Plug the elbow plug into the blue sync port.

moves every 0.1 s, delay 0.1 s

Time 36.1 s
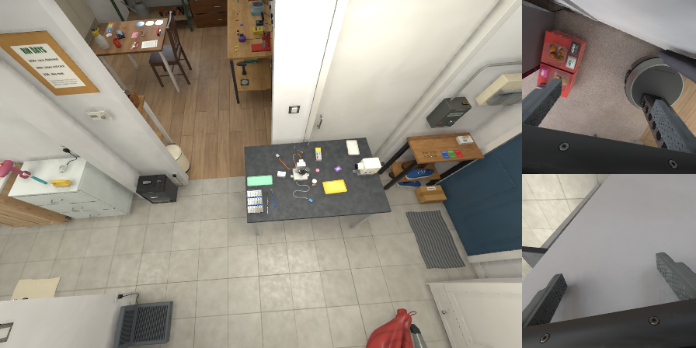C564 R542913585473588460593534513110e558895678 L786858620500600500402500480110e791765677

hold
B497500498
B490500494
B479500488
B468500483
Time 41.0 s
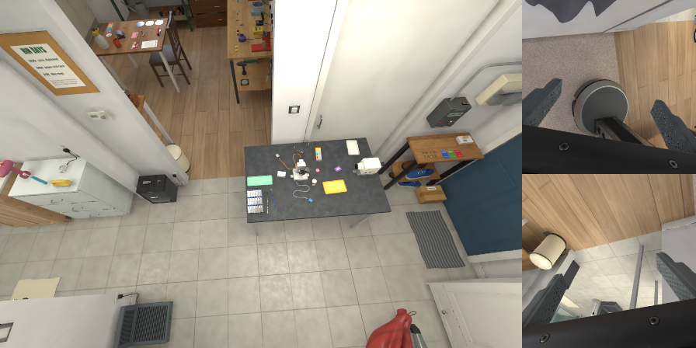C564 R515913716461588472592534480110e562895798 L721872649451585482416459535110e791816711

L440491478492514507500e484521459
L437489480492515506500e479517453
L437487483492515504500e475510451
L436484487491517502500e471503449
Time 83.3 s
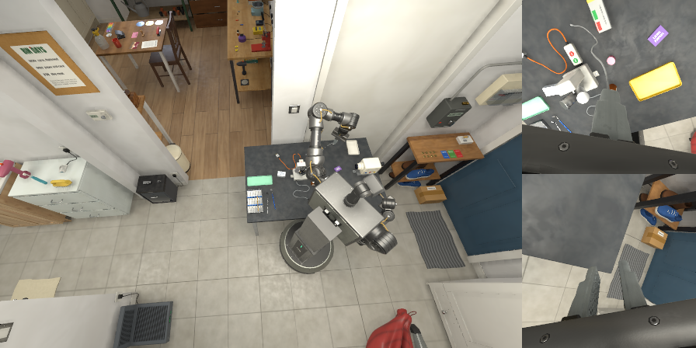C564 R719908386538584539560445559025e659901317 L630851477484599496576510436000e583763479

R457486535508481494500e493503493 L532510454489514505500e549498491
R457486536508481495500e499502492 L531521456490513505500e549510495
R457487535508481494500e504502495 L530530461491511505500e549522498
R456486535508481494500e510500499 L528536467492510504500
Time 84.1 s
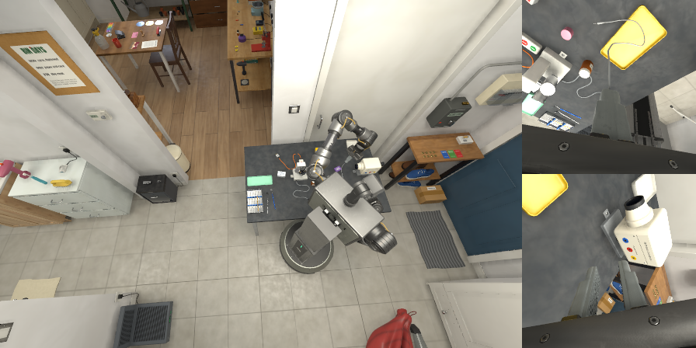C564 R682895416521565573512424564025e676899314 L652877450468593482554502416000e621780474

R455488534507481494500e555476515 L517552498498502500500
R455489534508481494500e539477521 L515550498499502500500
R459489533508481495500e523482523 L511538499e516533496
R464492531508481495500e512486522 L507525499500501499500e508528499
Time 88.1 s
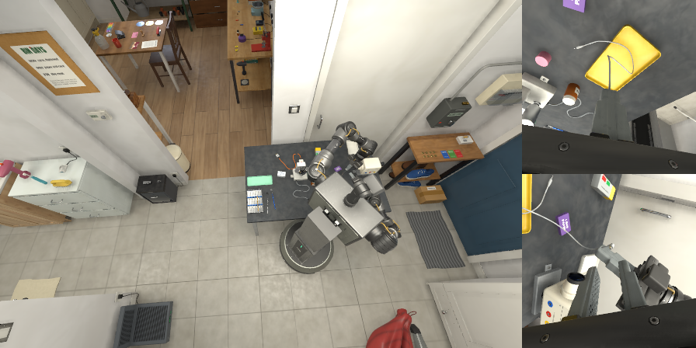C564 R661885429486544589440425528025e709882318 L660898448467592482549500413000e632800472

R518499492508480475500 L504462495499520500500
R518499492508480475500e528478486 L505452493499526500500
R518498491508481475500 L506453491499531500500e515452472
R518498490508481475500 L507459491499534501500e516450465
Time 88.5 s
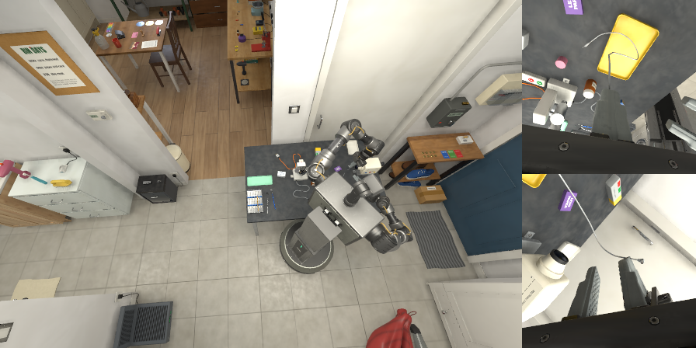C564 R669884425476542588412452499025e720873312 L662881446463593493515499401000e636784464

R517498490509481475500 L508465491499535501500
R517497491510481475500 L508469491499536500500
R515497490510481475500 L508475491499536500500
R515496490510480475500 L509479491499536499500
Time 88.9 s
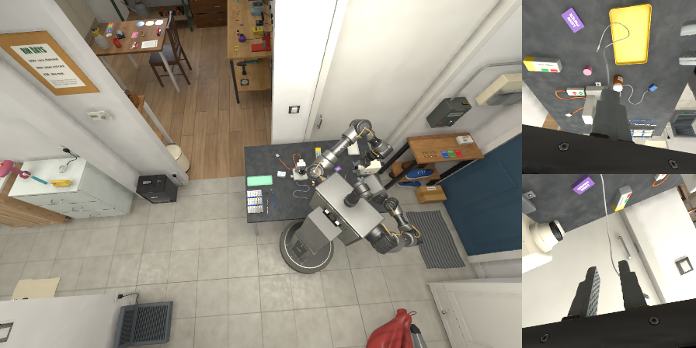C564 R676883421467540585406489469025e728866306 L665868442464593512463497407000e641769451

R514496490510480476500 L509483491498535499500e503476476
R515495490511481477500 L510485491498536499500e501477478
R515495490512481477500 L510487490499536500500e500484485
R515496490512480477500 L510490489499536499500
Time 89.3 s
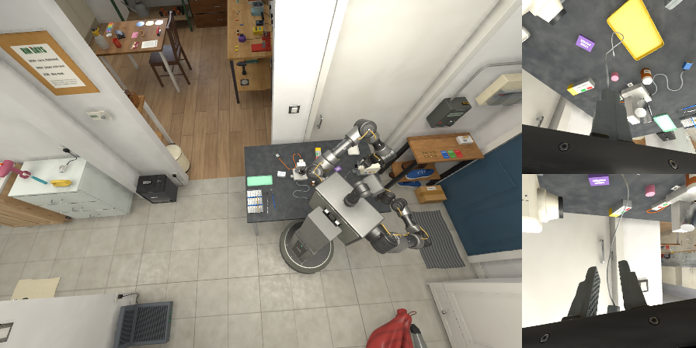C564 R682881416458541581420526445025e733857301 L669861438475593526422496438000e641760443

R515495491513480477500 L511494490498535499500
R515494491514480477500 L511496490498536498500
R515494491514480477500 L511498489498536498500
R515494491514481478500 L511500488498536498500
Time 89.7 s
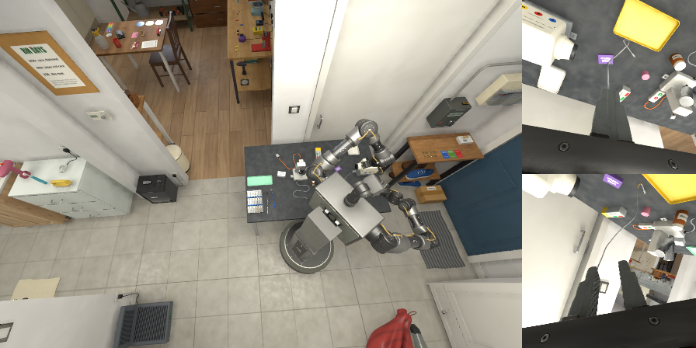C564 R688879412449542575453560435025e738849299 L674859433492594532401497485000e640756440

R515493491515480478500 L511503488498536498500e495494500
R515492491515480479500 L511505488498536498500e495496502
R515491492516480480500 L511507487498535498500
R515492493517480480500e508477501 L511509486498536497500
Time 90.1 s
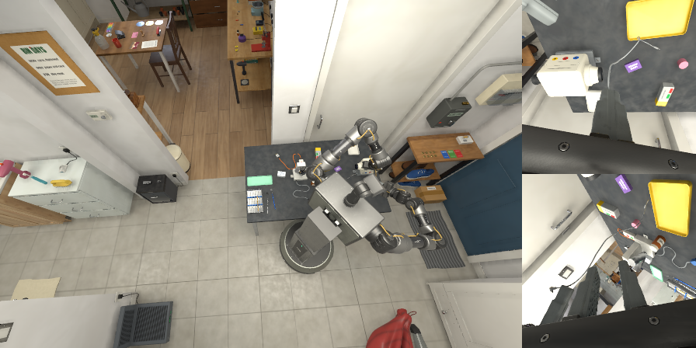C564 R695876408441543569493582443025e741841298 L679861428511595529407500537000e638755441

R514491494517480481500 L511512486498536497500
R514489493518480481500 L511514486497536497500
R513489494518480482500 L510516486497535497500
R513488494519480482500 L509519486497536497500e497520521
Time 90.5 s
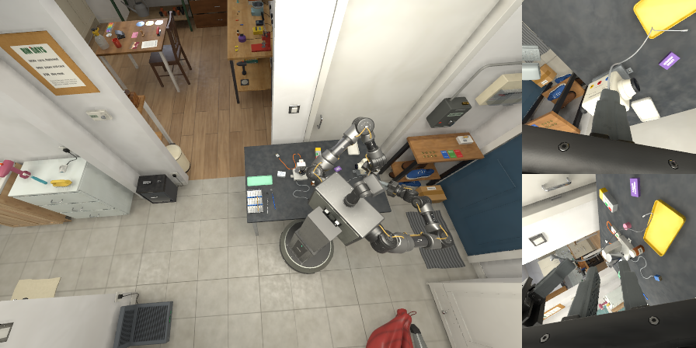C564 R701872405435544562531590469025e744832299 L683867422526595515438505578000e637760449

R512487495520480483500 L509524485498534497500
R510488497520480485500 L508528486498532497500
R499494504517483488500 L506525489498526498500
R487503512513488491500 L504518493498518498500
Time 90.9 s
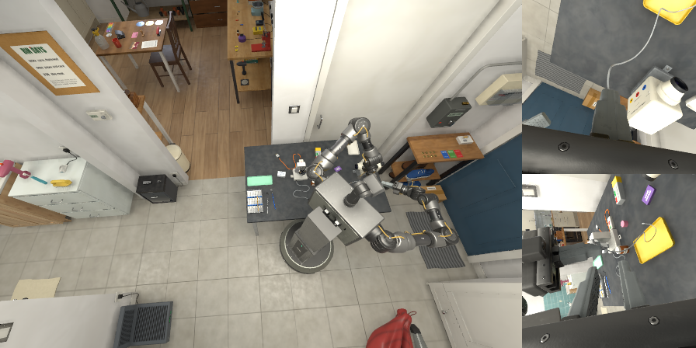C564 R704867404428543555554584505025e745825302 L686877416533594499479509597000e638771457

R481508514507494495500 L502509497499510498500
R482509512503498498500
R489505506
hold
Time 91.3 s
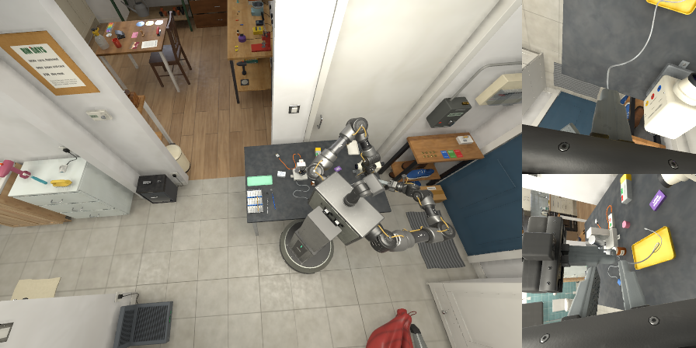C564 R697870410427543553558580514025e744827308 L687880415534594495488510599000e637774459

hold
hold
hold
hold
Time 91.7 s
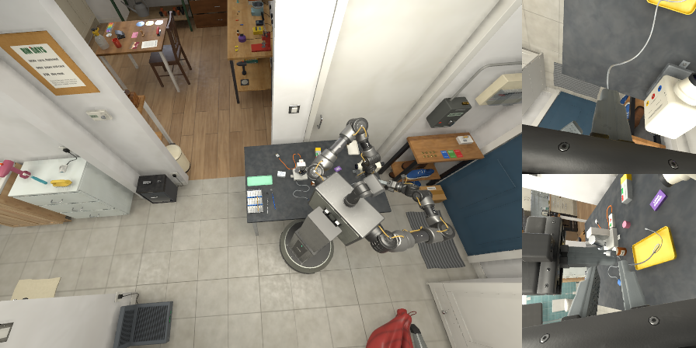C564 R697870410427543554558580514025e744828308 L687880415534594495487510599000e637774459

hold
L500500499
R500500500
R500501501501499500493
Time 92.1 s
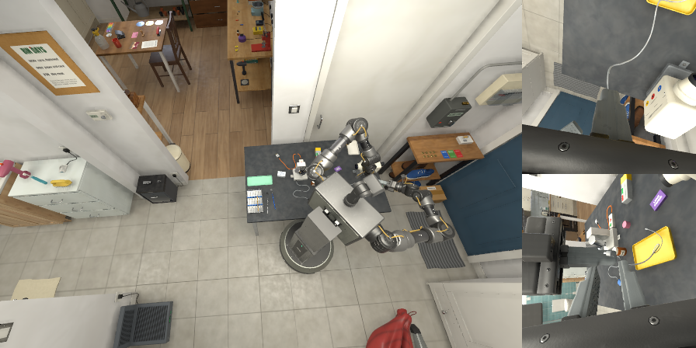C564 R697870409427543554558580514025e744828308 L687880415534594495487510599000e637774459

R501501501506496499500
R501502502513493499500
R502503503519489499500
R503504502523487498500
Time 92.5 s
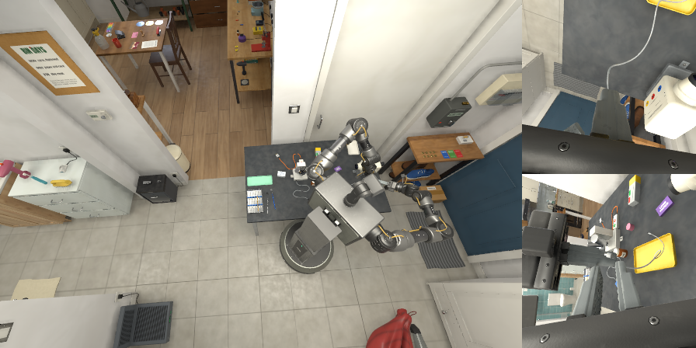C564 R698871410423535553557576532018e743830309 L687880415534594495487510599000e637775459

R503503503526486498500
R503504503527485498500
R502503503526485498500
R502503503526485498500
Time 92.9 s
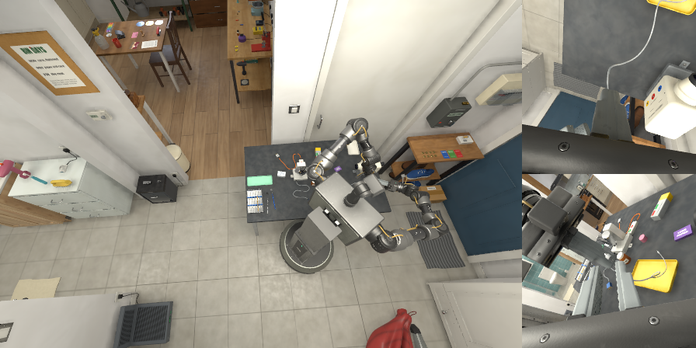C564 R699873411413520545548554569018e741833316 L687880415534594495487510599000e637774459

R500504504526486498500
R498504504526486498500
R497504504525486499500
R495504504521488499500
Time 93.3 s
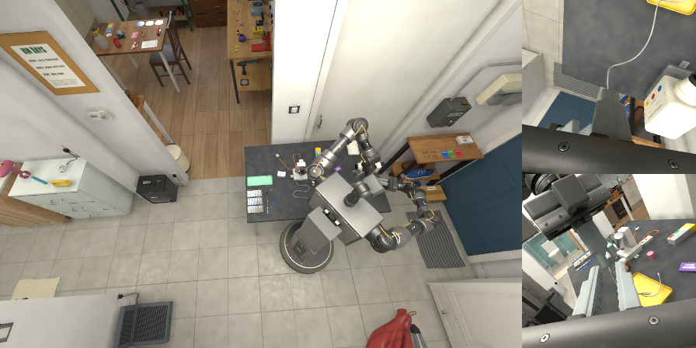C564 R699874413405508531532522592018e736835329 L687880415534594495487510599000e637774459

R488503505513492499500
R482502505507496499500
R483501504
R487500503
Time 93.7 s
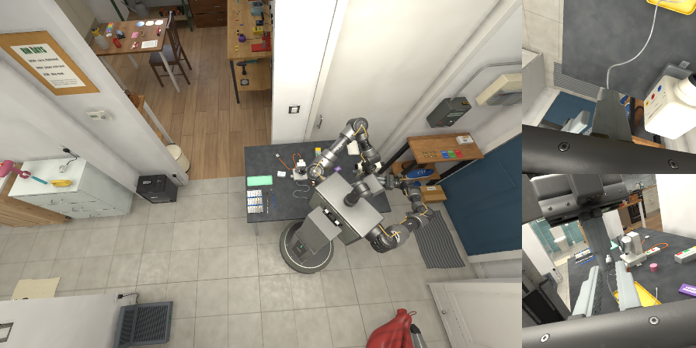C564 R693876415403506525525508596018e733836334 L687880415534594495487510599000e637774459

hold
R498500500
hold
R500500500
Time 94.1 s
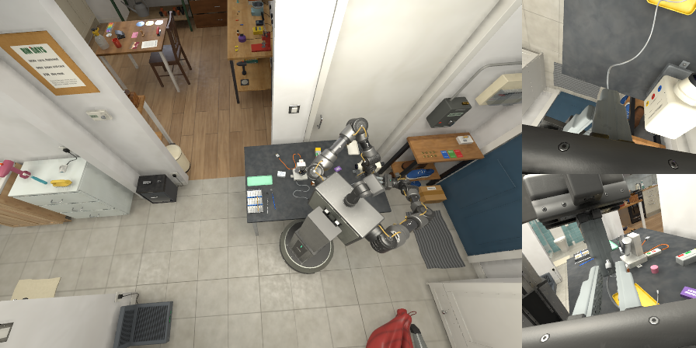C564 R692875415403506525525509596018e733837334 L687880415534594495487510599000e637775459

hold
hold
R500501501
R501501501
hold
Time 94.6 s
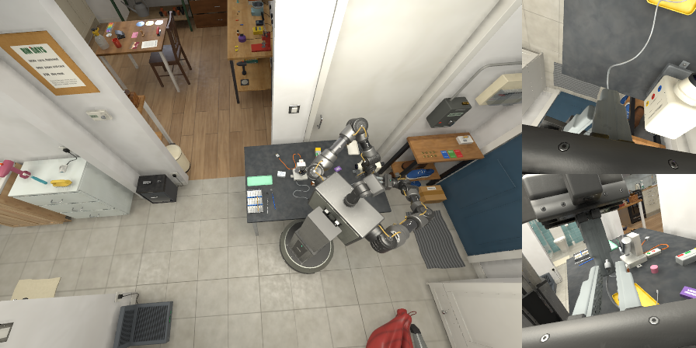C564 R692876416403506525525509596018e733837334 L687880415534594495487510599000e637775459

hold
R500500500500500500482
hold
hold
hold
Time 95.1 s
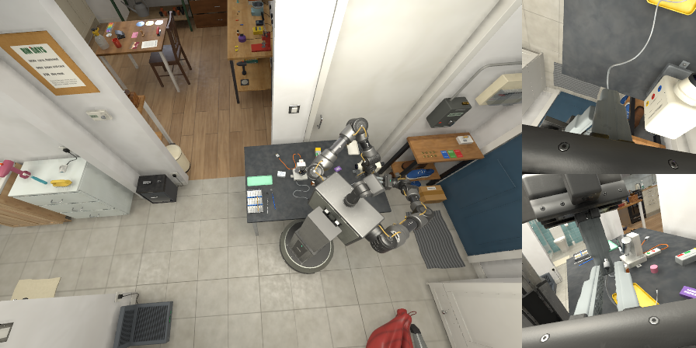C564 R692876416403506525525509596006e733837335 L687880415534594495487510599000e637774459

hold
hold
L500500500500500500516
hold
hold
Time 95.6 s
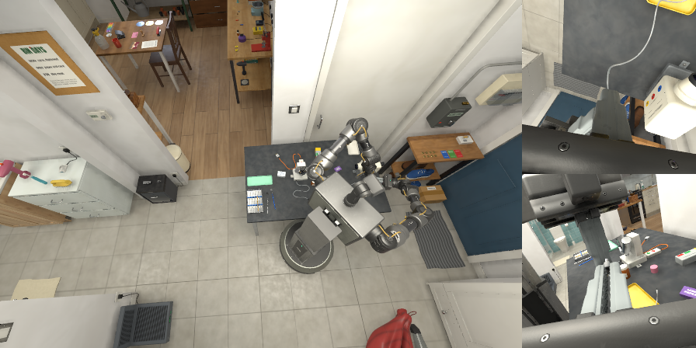C564 R692876416403506525525509596006e733837335 L687880415534594495487510599010e637775459

hold
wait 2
L498497500
L495488500
L493480501
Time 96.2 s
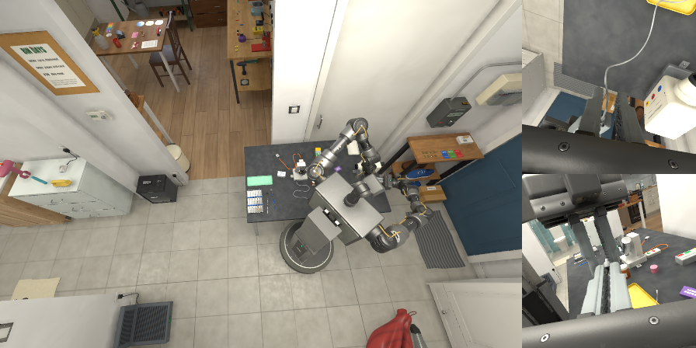C564 R692876416403505525525509596006e733837335 L686879415534594495487510599016e636773459

L491476504500502497500e481481505
R500502501499502499500 L492484507500506492500e478491513
R502508505497507497500 L499508510500511485500e479522530
R504515510495513495500 L507530512500514481500e478557544
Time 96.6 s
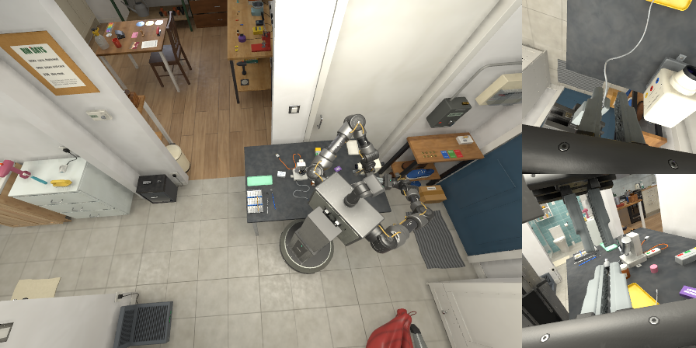C564 R692876416404507527527509596006e733837333 L684871417541591493494510599016e628771465

R508523516492519492500 L510539514500514480500e468582551
R511528519491523490500 L509534514501512482500e462581543
R511530519490526488500 L505526511501509485500e464563530
R511530517490527488500 L502516506501506489500e473541517
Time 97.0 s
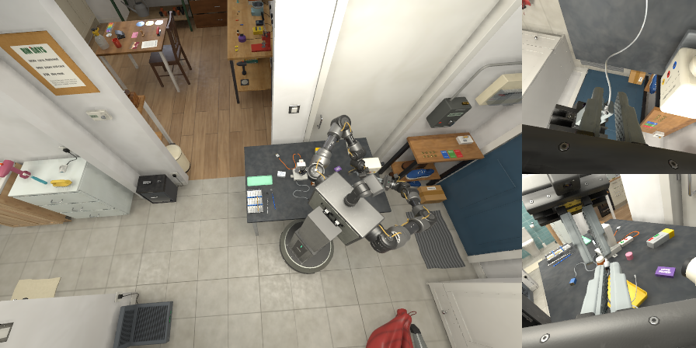C564 R696887423416522550554515583006e736839325 L687886423561578483515509598016e616801482

R513532516490527488500 L501508501e487523508
R514537516490527488500
R515540518489527488500
R516543519489526488500
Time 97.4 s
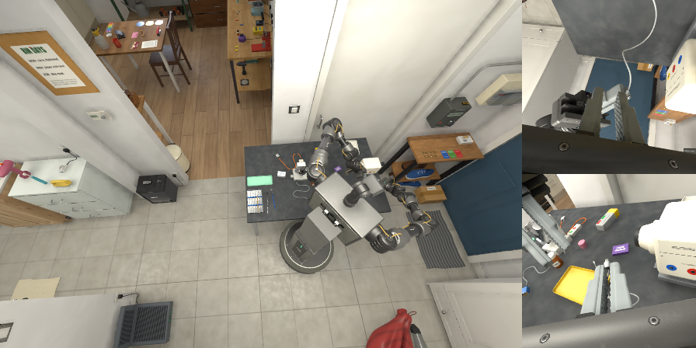C564 R701901430446543572583514554006e736843321 L688889423565573481520507598016e612807484

R515545519490526488500 L499500501
R514545518490526489500
R512540517491523490500
R510533518493518492500
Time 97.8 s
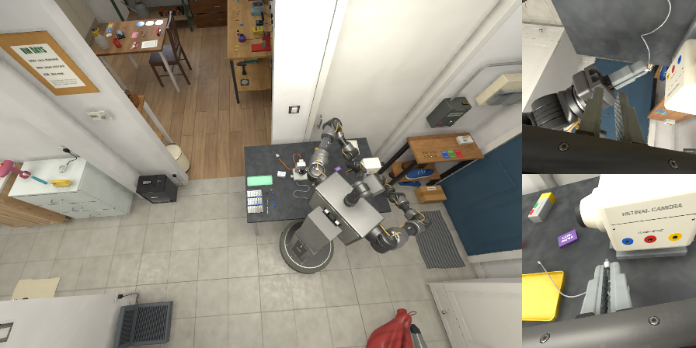C564 R707919437482560578598505519006e730851328 L688889423566573481520507598016e612807484

R505520519496510495500
R500508517
R499502510
R499500503
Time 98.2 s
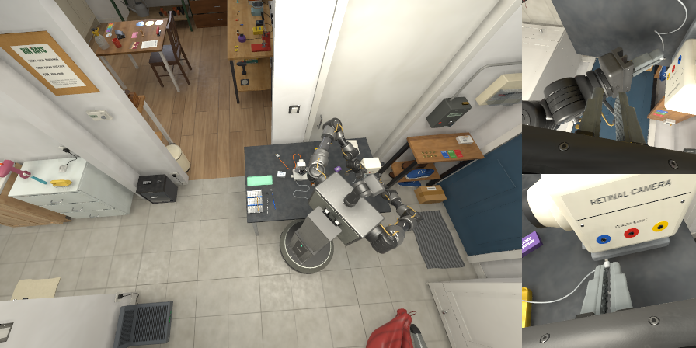C564 R709927444495565576600500507006e724854336 L688889423565573481520508598016e612807484

hold
hold
hold
hold
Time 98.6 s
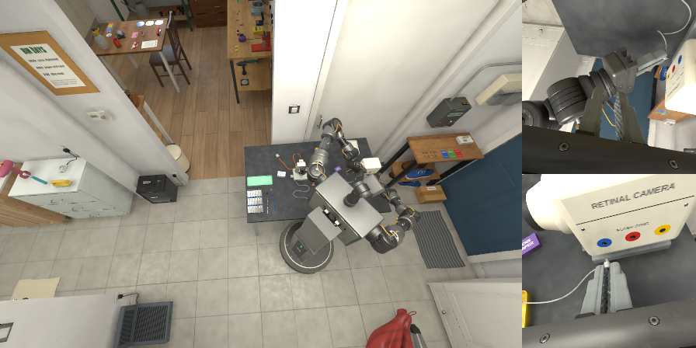C564 R709926445495565576600500507006e724854336 L688889423565573481520507598016e612807484

hold
hold
hold
hold
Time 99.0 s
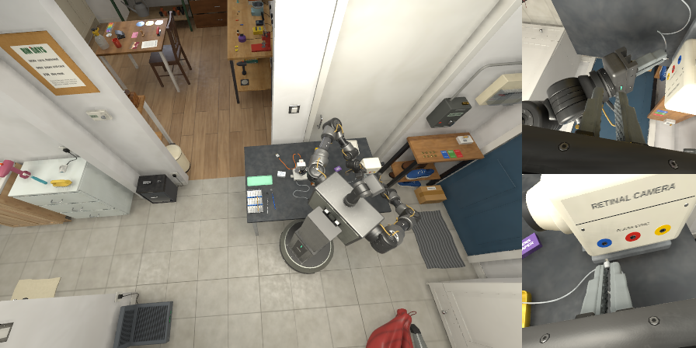C564 R709926445495565576600500507006e724854336 L688889423565573481520508598016e612807484

hold
hold
hold
hold
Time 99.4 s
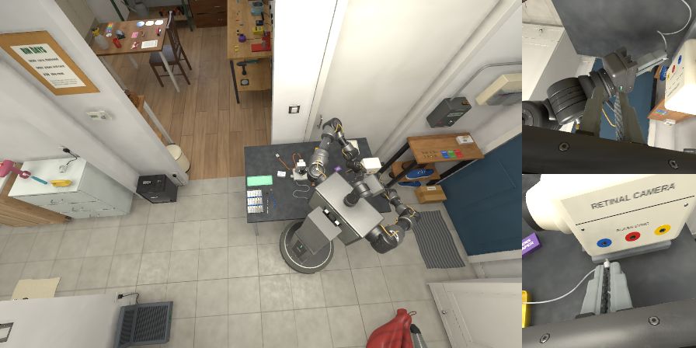C564 R709926445495565576600500507006e724854336 L688889423565573481520508598016e612807484

hold
hold
hold
hold
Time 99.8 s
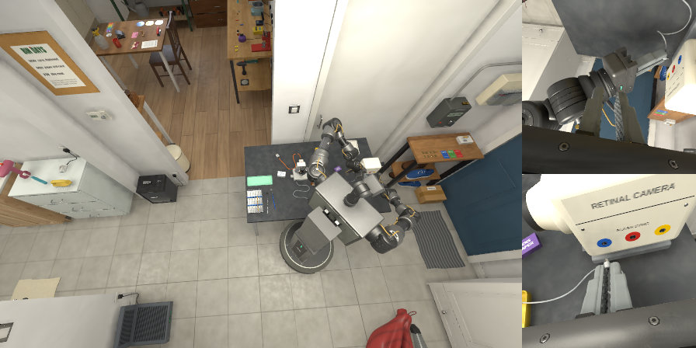C564 R709926445495565576600500507006e724854336 L688889423565573481520508598016e612807484

hold
hold
hold
hold
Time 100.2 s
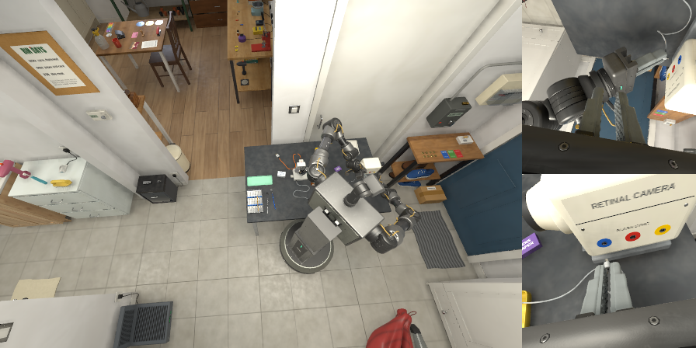C564 R709926445495565576600500507006e724854336 L688889423565573481520508598016e612807484

hold
hold
hold
hold
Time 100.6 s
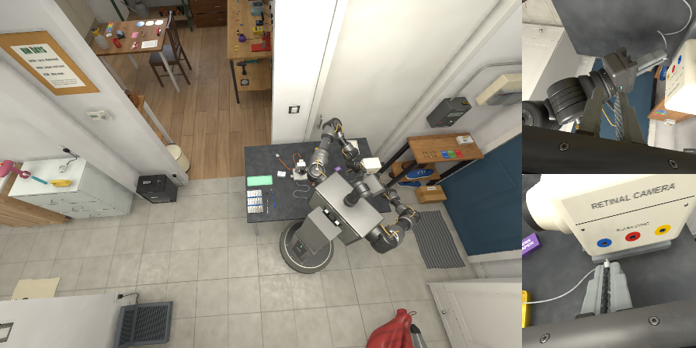C564 R709926445495565576600500507006e724854336 L688889423565573481520508598016e612807484

hold
hold
hold
hold
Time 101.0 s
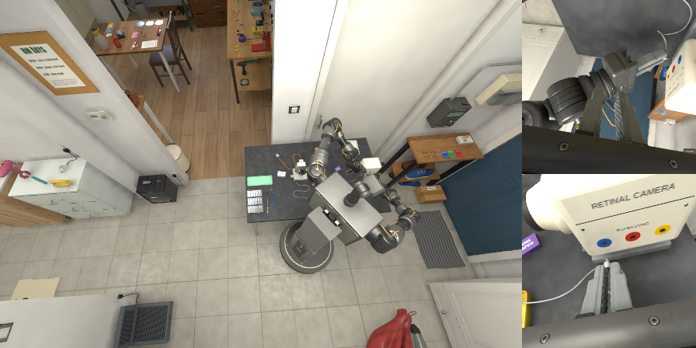C564 R709926445495565576600500507006e724854336 L688889423565573481520508598016e612807484

R500500506499500500500
R499501511498500500500
R499500513498500500500
R499500511
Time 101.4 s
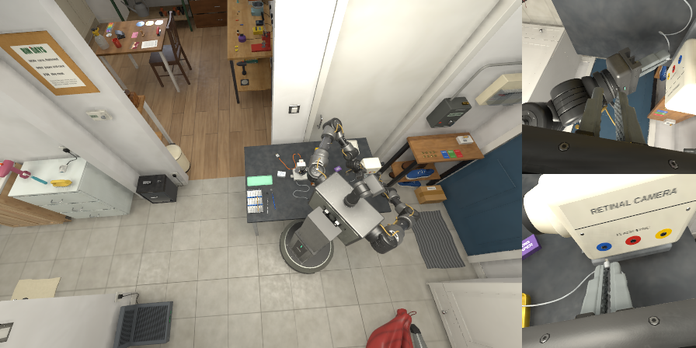C564 R709927447494566575600501507006e722853340 L688889423565573481520507598016e612807484

R499499509499500499500
R500500506
R499500507
R499500507
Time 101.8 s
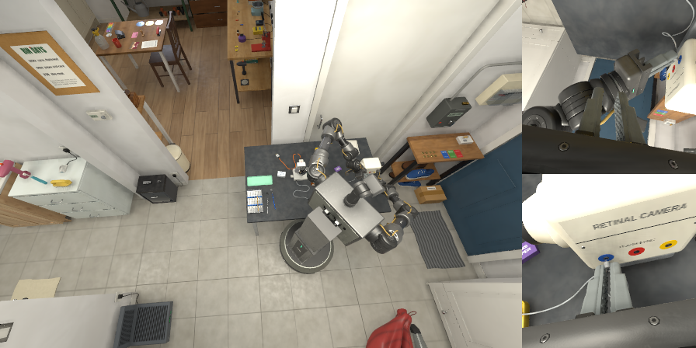C564 R709927450495567574600500507006e720853343 L688889423566573481520507598016e612807484

R499500507
R500500505
R500500502
R500500501
